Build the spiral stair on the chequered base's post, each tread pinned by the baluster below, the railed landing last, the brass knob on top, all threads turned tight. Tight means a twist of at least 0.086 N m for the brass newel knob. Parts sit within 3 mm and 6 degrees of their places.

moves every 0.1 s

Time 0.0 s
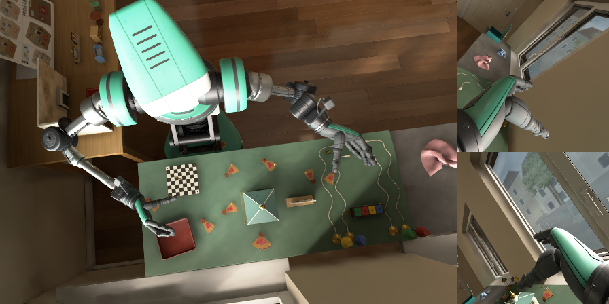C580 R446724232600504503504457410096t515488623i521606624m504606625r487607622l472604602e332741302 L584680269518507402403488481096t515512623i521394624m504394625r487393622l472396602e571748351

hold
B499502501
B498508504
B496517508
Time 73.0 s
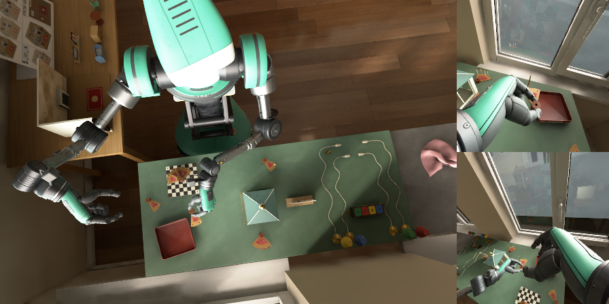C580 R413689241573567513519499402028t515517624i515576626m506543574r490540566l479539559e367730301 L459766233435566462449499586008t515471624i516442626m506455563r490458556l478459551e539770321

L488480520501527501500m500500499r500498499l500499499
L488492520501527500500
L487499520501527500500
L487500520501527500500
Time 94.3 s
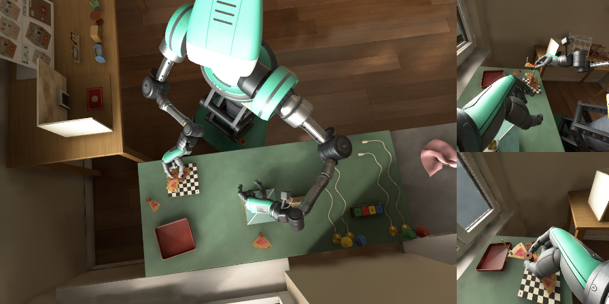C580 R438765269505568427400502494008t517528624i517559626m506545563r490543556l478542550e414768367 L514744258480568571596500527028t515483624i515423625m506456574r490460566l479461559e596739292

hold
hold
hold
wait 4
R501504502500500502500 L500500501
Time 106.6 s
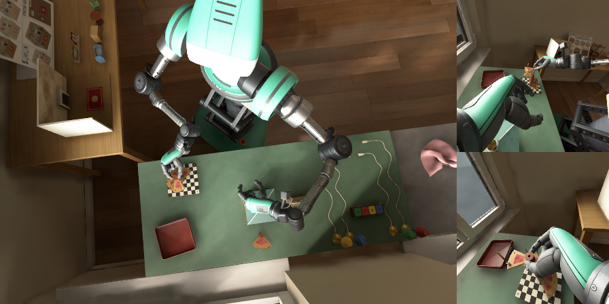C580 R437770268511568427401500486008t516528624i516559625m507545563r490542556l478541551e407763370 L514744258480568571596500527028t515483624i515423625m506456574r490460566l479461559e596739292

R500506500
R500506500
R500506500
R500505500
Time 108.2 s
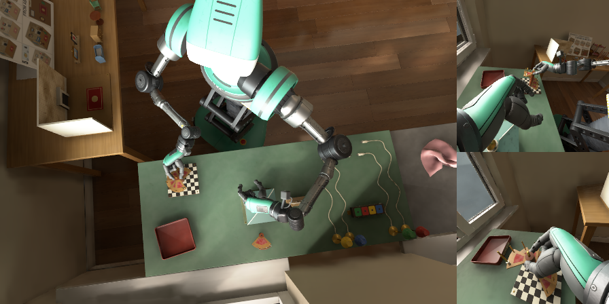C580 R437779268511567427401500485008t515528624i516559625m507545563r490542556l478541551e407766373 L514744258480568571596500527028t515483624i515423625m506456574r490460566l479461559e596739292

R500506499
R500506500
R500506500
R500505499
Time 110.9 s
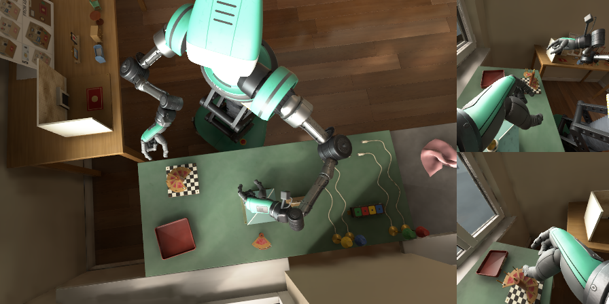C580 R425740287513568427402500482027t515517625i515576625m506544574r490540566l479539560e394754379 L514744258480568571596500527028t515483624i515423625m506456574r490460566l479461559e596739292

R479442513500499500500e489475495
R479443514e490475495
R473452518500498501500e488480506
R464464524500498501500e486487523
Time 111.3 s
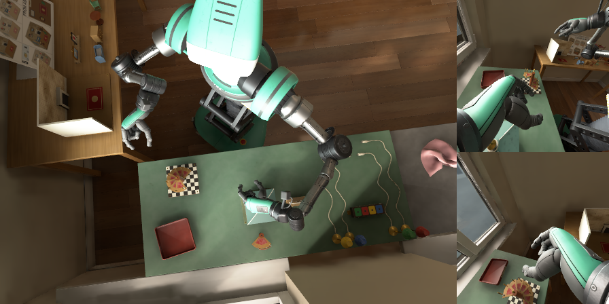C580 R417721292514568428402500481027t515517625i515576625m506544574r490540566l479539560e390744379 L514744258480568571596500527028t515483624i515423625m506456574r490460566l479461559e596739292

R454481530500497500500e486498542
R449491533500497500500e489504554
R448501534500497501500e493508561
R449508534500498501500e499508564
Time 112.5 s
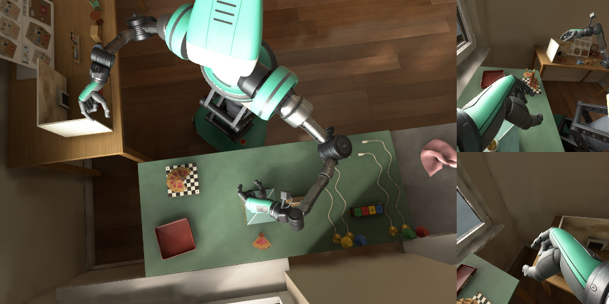C580 R370735323520568429404499471027t515517625i515576625m506544574r490540566l479539560e396755433 L514744258480568571596500527028t515483624i515423625m506456574r490460566l479461559e596739292

hold
hold
hold
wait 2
R500500500500499500500 Le495510499
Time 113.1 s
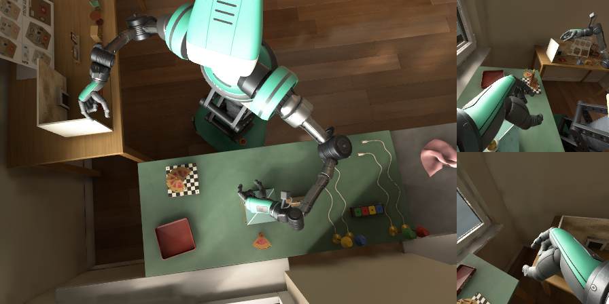C580 R370735323520568429404499472027t515517625i515576625m506544574r490540566l479539560e396755433 L514744258480568570596500527028t515483624i515423625m506456574r490460566l479461559e596739292

Le490520498
Le487524497
L499500501e485525497
Le482526497
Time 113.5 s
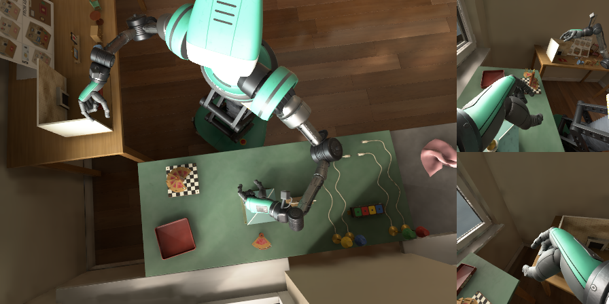C580 R370736323521568429404499471027t515517625i515576625m506544574r490540566l479539560e396755433 L514744258480568570596500527028t515483624i515423625m506456574r490460566l479461559e591748291

Le482523497
hold
hold
hold
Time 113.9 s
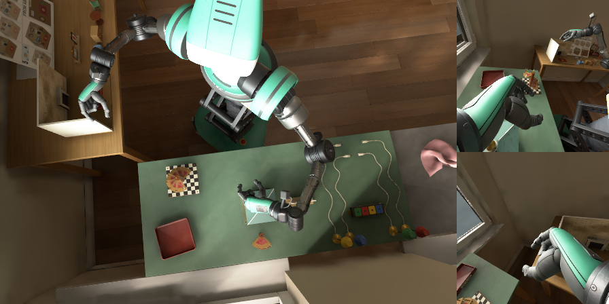C580 R370735323521568429404499471027t515517625i515576625m506544574r490540566l479539560e396755433 L514744259480568570596500527028t515483624i515423625m506456574r490460566l479461559e587754291

L504499487495502499500t500504500i499496500
L508498473490504497500t500505500
L512497461484506496500i500496500e502464480
L515498454481507496500e504454481
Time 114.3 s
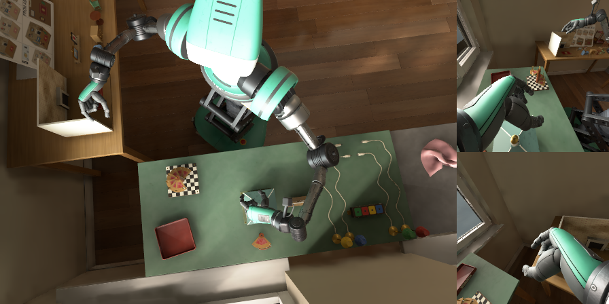C580 R370735323521568429404499471027t515517625i515576625m506544574r490540566l479539560e396755433 L518744246487579560598500521035t515487624i515419625m506456574r490460566l479461559e587746285

L518498450478507496500e500456482
L519498448477507496500e490472482
L518505449477507496500e482491483
L516514451478507497500e481500485
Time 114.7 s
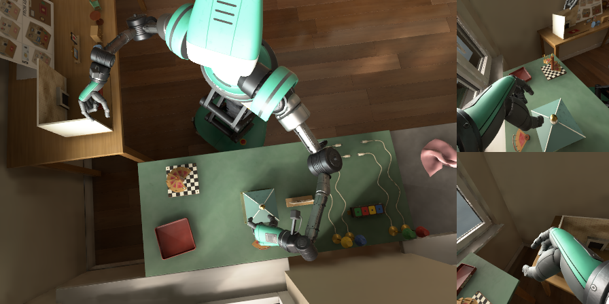C580 R370736323521568429404499471027t515517625i515576625m506544574r490540566l479539560e396755433 L526745225496594534599500511035t515488624i515419625m506456574r490460566l479461559e583734278

L513531461482506498500e490505494
L509547472487505499500e497510501
L507557479490504499500
L506558481491503499500
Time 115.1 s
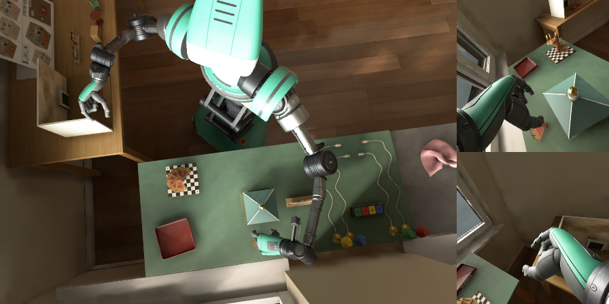C580 R370735323521568429404499471027t515517625i515576625m506544574r490540566l479539560e396755433 L530764212499598517600500504035t515488624i515419625m506456574r490460566l479461559e580737277

L506558482491502500500
L506557482491503500500
L506553484492503499500
L505546487494502499500
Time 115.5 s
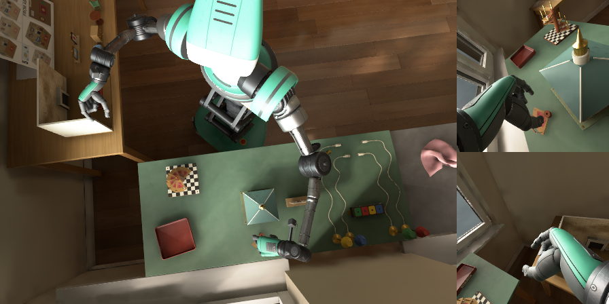C580 R370735323521568429404499471027t515517625i515576625m506544574r490540566l479539560e396755433 L532787204500600507600500500035t515488624i515419625m506456574r490460566l479461559e578744278

L503538492496501500500
L502529495497500500500
L501516498
hold
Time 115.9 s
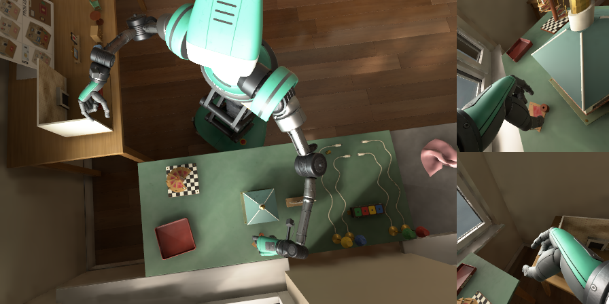C580 R370735323521568429404499471027t515517625i515576625m506544574r490540566l479539560e396755433 L533797202500600504600500500035t515488624i515419625m506456574r490460566l479461559e575748278

hold
L500499500
L500500500t500497500i500502500
L500506500t500494500i500505500
L500512501i500505500
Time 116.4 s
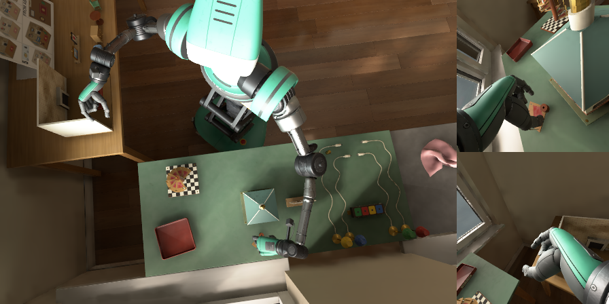C580 R370735323521568429404499471027t515517625i515576625m506544574r490540566l479539560e396755433 L533798202500600503600500500032t515485624i515421625m506456574r490460566l479461559e575749278

L500517501t500495500i500505500
L500519500t500496500i500505500
L500519500t500496500i500505500
L500516501t500496500i500505500
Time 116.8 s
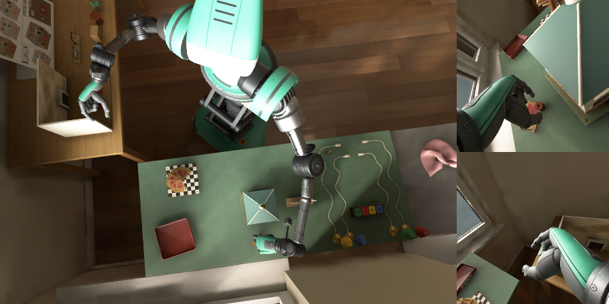C580 R370735323521568429404499471027t515517625i515576625m506544574r490540566l479539560e396755433 L533805202499600504600501500023t515480624i515427625m506456574r490460566l479461559e573751278

L500511501t500496500i500505500
L500508501t500496500i500505500
L500504500t500496500i500505500
Lt500495500i500505500
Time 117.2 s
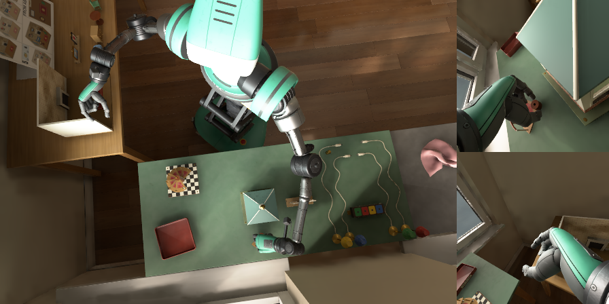C580 R370735323521568429404499471027t515517625i515576625m506544574r490540566l479539560e396755433 L533809203499600503600500500015t515475625i515433625m507456574r490460566l479461559e572752278

Lt500495500i500505500
Lt500495500i500505500
Lt500495500i500505500
L501500500t500497499i500503499
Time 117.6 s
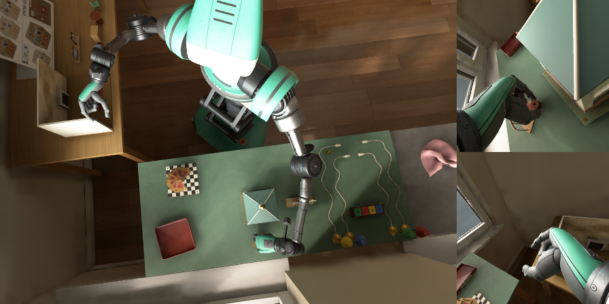C580 R370735323521568429404499471027t515517625i515576625m506544574r490540566l479539560e396755433 L533809203500600503600500500009t515471625i515437626m507456574r490460566l479461559e572752278

Lt501492497i502508497m500500498r500500498l500500499
Lt501487495i502513495m500500497r500500497l500500497
Lt501486496i502513496m500500497
Li502513496m500500497r500500497l501500497
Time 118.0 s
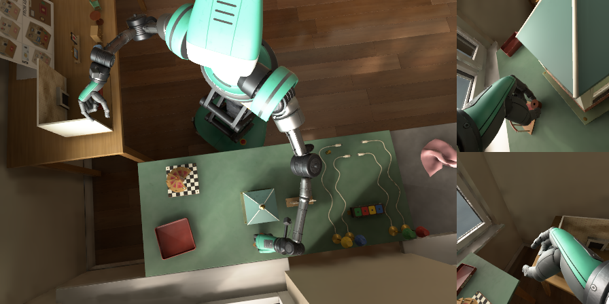C580 R370735323521568429404499471027t515517625i515576625m506544574r490540566l479539560e396755433 L533809202500600503600500500007t515469624i515439625m507456572r490460563l479461557e572752278

R500498500 L500498500m500500497r500500497
R501489501 L499487500500498500500m500500497l501499498
R501477502 L499472499500495500500m500500497r500500497l500500498
R502464502 L499460499500489500500
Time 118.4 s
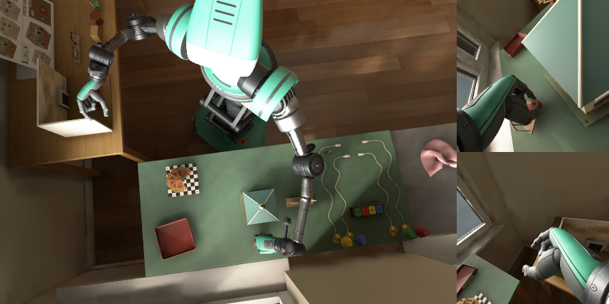C580 R371731323521568429404499471027t515517625i515576625m506544574r490540566l479539560e395753432 L533804202500600503600500503007t515469624i516438625m507456568r491460560l479460554e574751279

R503457503 L499454498500482500500m500500497r499499497l500500498
R503451504 L498452498500477500500
R503447504 L498452497500474501500m500500497
R502445504 L497452497500474501500r500499499l500499499
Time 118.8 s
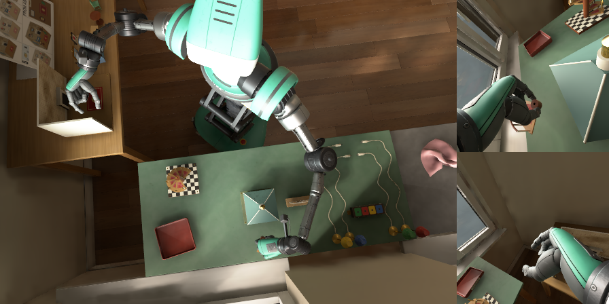C580 R372712325521568430404499471027t515517625i515576625m506544574r490540566l479539560e388740428 L532785202499600503595500533007t515469624i516438625m507456565r490459557l479460552e585744283

R503445503 L497452497500474501500
R503445503 L497455497500476500500m500499498r500499499l500499499
R503446503 L497461498500479500500
R503451503 L498469498500483500500
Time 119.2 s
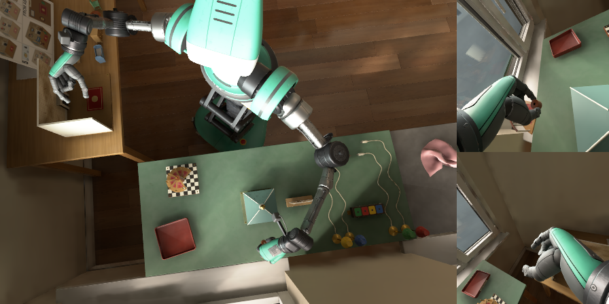C580 R373690326521568430404499471027t515517625i515576625m506544574r490540566l479539560e382728417 L530767201498600502578501562007t515469624i516438625m507455562r490458557l478459551e591735285

R503458503 L499477499501487501500r500498499l500499500
R502466502 L500486499501492501500
R501474502 L500494500500497500500
R501485501e500487496 L500499500
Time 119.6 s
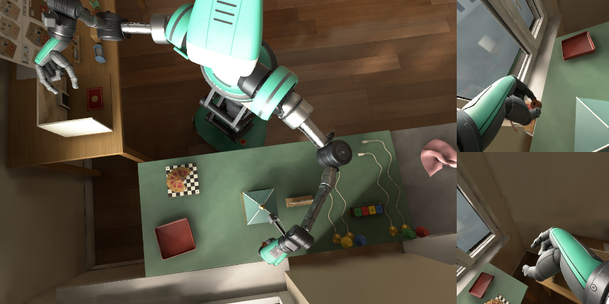C580 R374676327521568430404499471027t515517625i515576625m506544574r490540566l479539560e381720407 L530760200497600502570501572008t515469624i516438625m507455562r490457556l478458551e592732285

hold
hold
hold
hold
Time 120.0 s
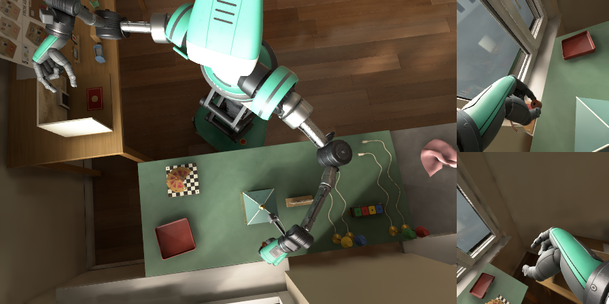C580 R374674327521568430404499471027t515517625i515576625m506544574r490540566l479539560e381718408 L530760200497600502570501571008t515469624i516438625m507455562r490457556l478458551e592732285

B498495507
B494487519
B489476534
B484467547
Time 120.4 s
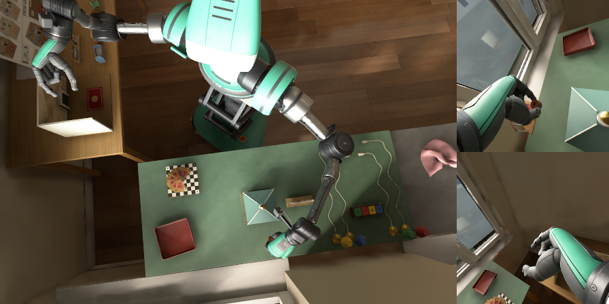C580 R375675324524568431406499466027t515517625i515576625m506544574r490540566l479539560e377718406 L537761205497600502567500575008t515469624i516438625m507455562r490457556l478458551e594732294

B481459557
B480454563
B480453565
B481455563
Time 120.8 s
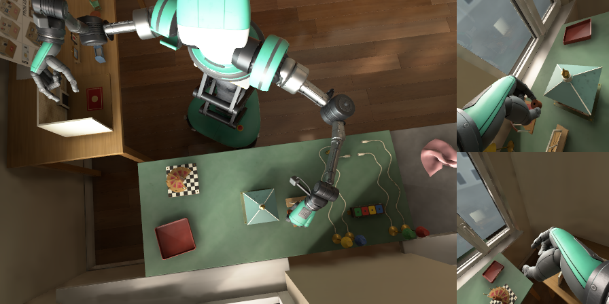C580 R376674321537568436414499449027t515517625i515576625m506544574r490540566l479539560e365718401 L559760235497600501551501586008t515469624i516438625m507455562r490457556l478458551e598732328

B483460557
B486466548
B489475535
B493486521
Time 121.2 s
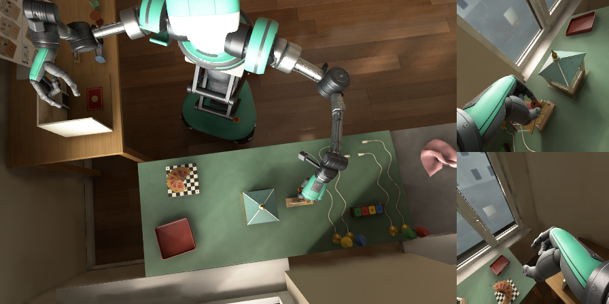C580 R377674318545568442421499438027t515517625i515576625m506544574r490540566l479539560e356718395 L569760255497600500540501592008t515469624i516438625m507455562r490457556l478458551e597732355

hold
hold
hold
hold
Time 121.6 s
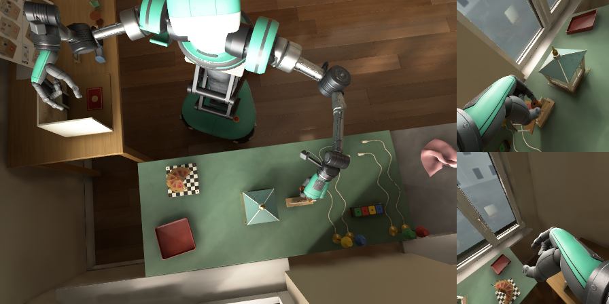C580 R379674316545568442422499438027t515517625i515576625m506544574r490540566l479539560e355718394 L571761255496600501539501592008t515469624i516438625m507455562r490457556l478458551e597732357

hold
hold
hold
hold
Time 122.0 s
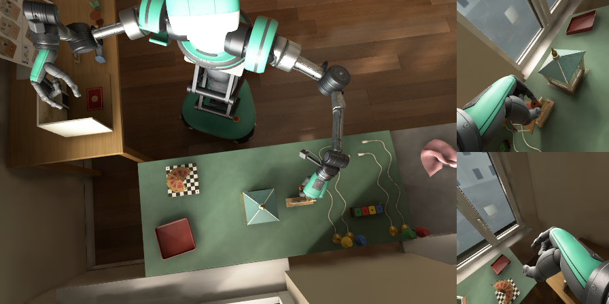C580 R378674317545568442422499438027t515517625i515576625m506544574r490540566l479539560e355718394 L570760256497600501539501592008t515469624i516438625m507455562r490457556l478458551e597732357

L487495501
L472488502
L459482504500500500500e500483494
L453480505e496493489
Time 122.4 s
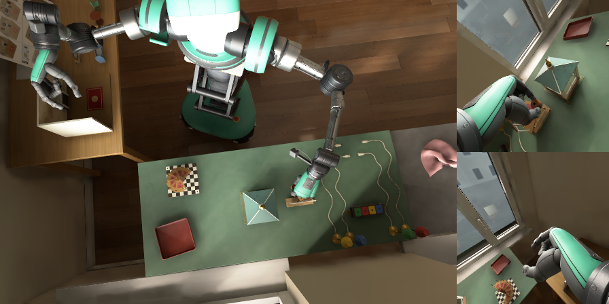C580 R378674317545568442422499438027t515517625i515576625m506544574r490540566l479539560e355718394 L558756257497600501539500592008t515469624i516438625m507455562r490457556l478458551e597728356

L448478505500499501500e490510482
L444477504e482522473
L441477504e476523467
L439479504500500501500e473519466
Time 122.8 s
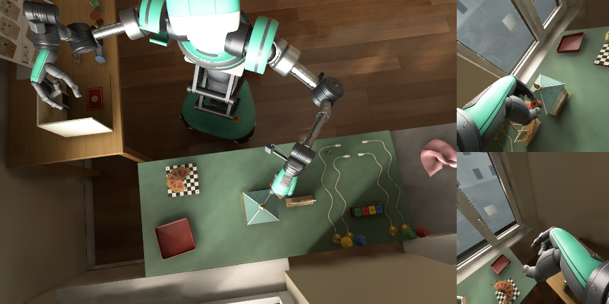C580 R379674317545568442422499438027t515517625i515576625m506544574r490540566l479539560e355718394 L536747259496600501538500593008t515469624i516438625m507455562r490457556l478458551e591734346

L438487505
L438493505500500501500
L437497506500500501500
L437499506e466507473
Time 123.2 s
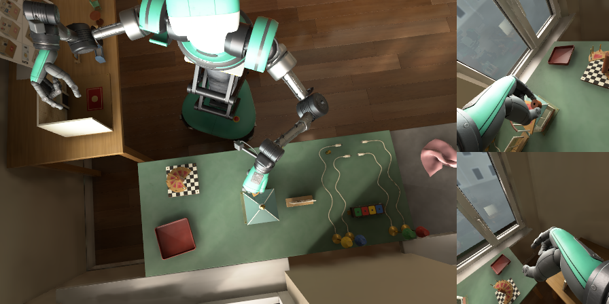C580 R378674317545568442422499438027t515517625i515576625m506544574r490540566l479539560e355718394 L510744261495600501537501593008t515469624i516438625m507455562r490457556l478458551e577740333

L437500505500500501500e464503474
L438500505e461502475
L437501506500499501500e458503477
L438503506
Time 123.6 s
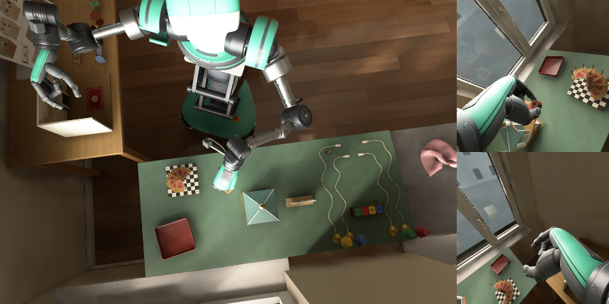C580 R378675317545568442422499438027t515517625i515576625m506544574r490540566l479539560e355718394 L485745263494600502536501593008t515469624i516438625m507455562r490457556l478458551e561741323

L438508505500500501500
L439514505501500501500
L440517505
L441518505500499501500
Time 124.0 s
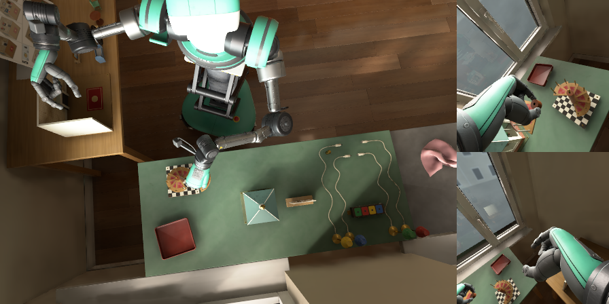C580 R378675317545568442422499438027t515517625i515576625m506544574r490540566l479539560e355718394 L463750265493600503536499593008t515469624i516438625m507455562r490457556l478458551e543743317

L446518505
L452517505
L464517503499500501500
L476517502
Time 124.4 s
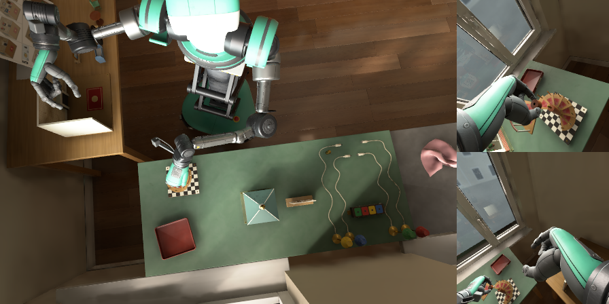C580 R378675317545568442422499438027t515517625i515576625m506544574r490540566l479539560e355718394 L443757267493600503536500593008t515469624i516438625m507455562r490457556l478458551e528744317

L488512501t502487496
hold
hold
hold
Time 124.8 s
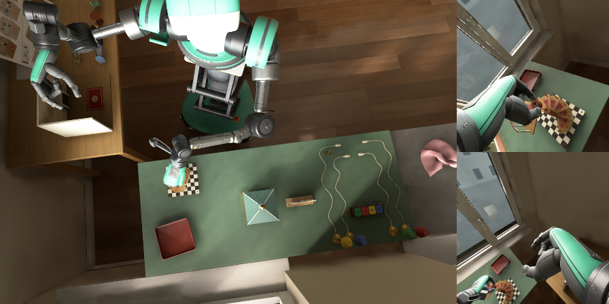C580 R378674317545568442422499438027t515517625i515576625m506544574r490540566l479539560e355718394 L440760267492600503536500593007t516469624i516438625m507455562r490457556l478458551e525745317

hold
L500502500499502498500
L500504501499504497500
L500504501499504497500
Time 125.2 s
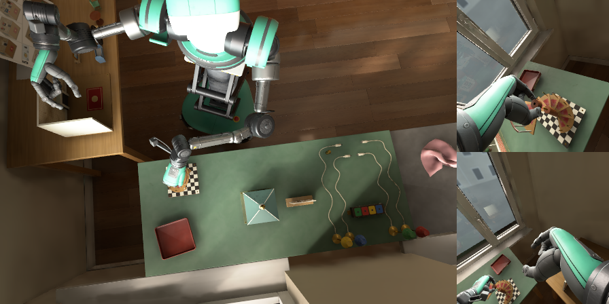C580 R378675317545568442422499438027t515517625i515576625m506544574r490540566l479539560e355718394 L440761267495600502539500592007t517469624i516438625m507455562r490457556l478458551e525745317

L500502501499502497500
L500501500499501498500
hold
Lt500488497
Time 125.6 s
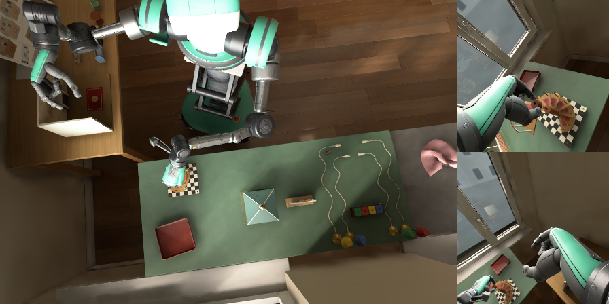C580 R378675317545568442422499438027t515517625i515576625m506544574r490540566l479539560e355718394 L440762267497600501540500592007t517469624i516438625m507455562r490457556l478458551e525745317

hold
hold
L500500501499500500500
L500500501499501500500
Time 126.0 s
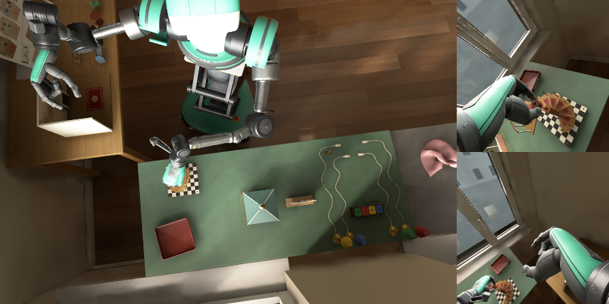C580 R378675317545568442422499438027t515517625i515576625m506544574r490540566l479539560e355718394 L440762267497600500540501592008t516469624i516439625m507455562r490457556l478458551e525745317

L501502501
L501503501
L500505500
L500505500
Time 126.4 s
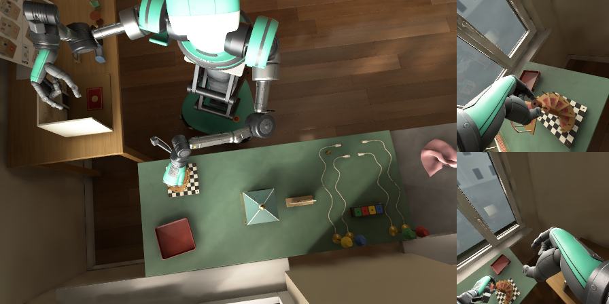C580 R378674317545568442422499438027t515517625i515576625m506544574r490540566l479539560e355718394 L440763267497600500541501591008t516469624i516439625m507455562r490457556l478458551e526746317

L500505500
L500504501
L500504500
L500504500
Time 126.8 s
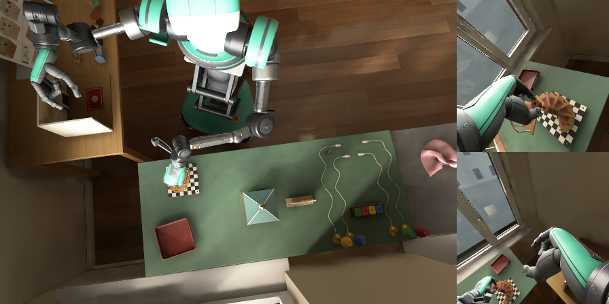C580 R378674317545568442422499438027t515517625i515576625m506544574r490540566l479539560e355718394 L440765267497600500541501591008t516469624i516439625m507455562r490457556l478458551e526747318

hold
hold
hold
hold
Lt499487496i502514495
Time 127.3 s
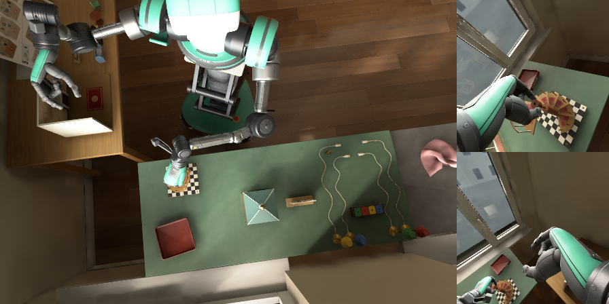C580 R378675317545568442422499438027t515517625i515576625m506544574r490540566l479539560e355718394 L440766267497600500541501591008t516469624i516439625m507455562r490457556l478458551e526747318

L500501500500499500500
L500503500
L500505501500499500500
L500506501500498500500
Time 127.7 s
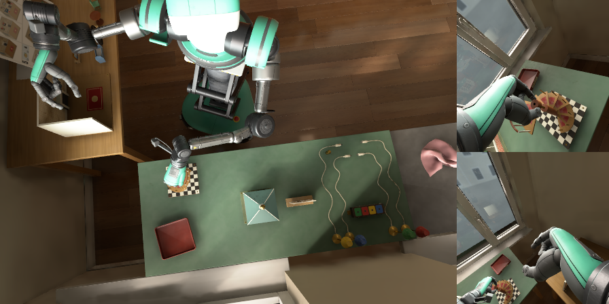C580 R378675317545568442422499438027t515517625i515576625m506544574r490540566l479539560e355718394 L439767267497600500540501592008t515469624i516439625m507455562r490457556l478458551e526748318

L500506500
L500506500500498500500
L500506500500498500500
L500506501500498500500
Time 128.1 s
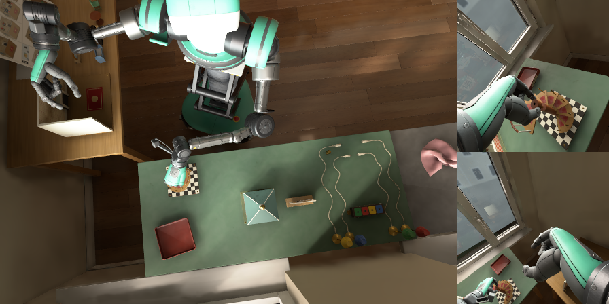C580 R378675317545568442422499438027t515517625i515576625m506544574r490540566l479539560e355718394 L439769267497600500537501593008t515469624i516439625m507455562r490457556l478458551e526749319

L501505500500498500500
L501505500500498500500
L500506500500498499500
L500506501500498499500
